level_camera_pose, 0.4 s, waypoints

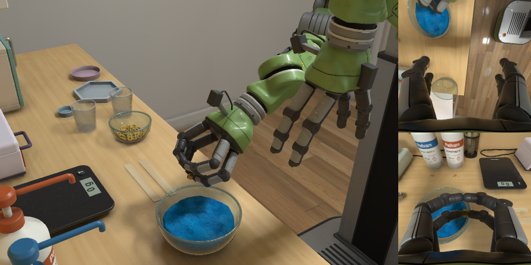R -25 457 621, -72 53 -46, -54 -1 84, 0, tips 18 -8 130, 18 5 130, -18 13 131, -18 -13 131. L 184 341 550, -9 100 2, 81 6 58, 126, tips 18 74 147, 18 -74 147, -18 -74 147, -18 74 147. Camera 562, 0 52 86, 100 0 0
R494614405428553454446499584000t500500500i500500500m500500500r500500500 L546585387491600502581506558126t500500500i500500500m500500500r500500500

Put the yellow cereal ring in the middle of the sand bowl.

R497618393436552443434499575000t500501499i500498498m500496498r500504498
